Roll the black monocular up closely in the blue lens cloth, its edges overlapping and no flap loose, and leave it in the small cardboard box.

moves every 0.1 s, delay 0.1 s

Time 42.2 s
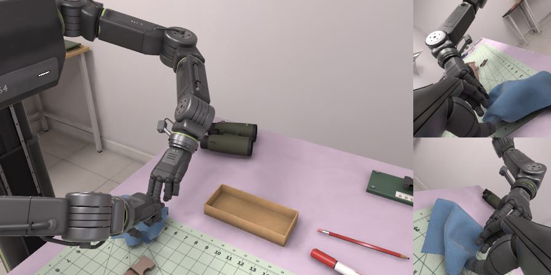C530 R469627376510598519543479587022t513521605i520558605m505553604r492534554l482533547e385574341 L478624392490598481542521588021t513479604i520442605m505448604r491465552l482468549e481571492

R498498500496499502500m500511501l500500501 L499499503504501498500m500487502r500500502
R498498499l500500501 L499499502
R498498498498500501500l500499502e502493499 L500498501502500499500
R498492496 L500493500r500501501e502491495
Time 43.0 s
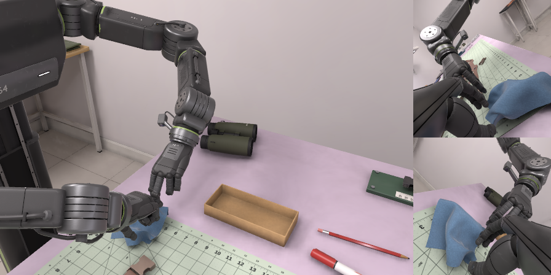C530 R468623373507599515544484588029t513520605i520558605m506565605r492534555l482532550e385569339 L479620393493599485543516589030t512480604i520441606m505433606r492466556l482468550e482566491

R486466485498500501500m500494500 L496488501500500495500i500496500m500503499
R479463484497500501500 L491492501499500492500
R472461484496499502500 L487494501498500489500m500503500
R466459484496499503500 L484495501498500485500
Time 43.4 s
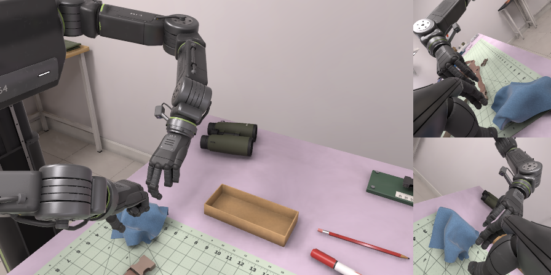C530 R464612367507599513544486589027t513520605i520558605m506560605r492534555l482532550e380564336 L478616393498599486544514589036t512485604i520437606m505435605r492466556l482468550e483562492

R462458484495500503500 L482496501498500483500
R460458485495500503500 L480497501497501482500
R460460486495500503500e468477493 L480497501497501482500
R463465488495500503500 L481498502497501483500
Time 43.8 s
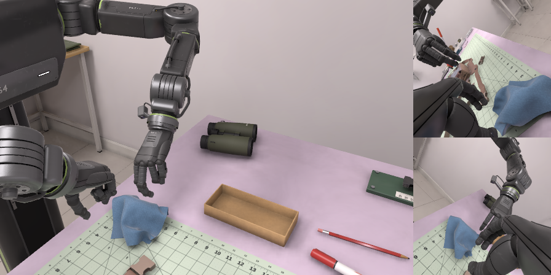C530 R452597361504600507544492589026t513520605i520558605m506559605r492534555l482532550e368556332 L473614393517597483546507588036t512485604i520436606m505436605r492466556l482468550e484555492

R468470489496500503500 L484498502497501485500
R475477493497500503500 L488498501498501488500e499499494
R483483496498499502500 L491499501498501492500e499500495
R490491498 L495499501499501495500
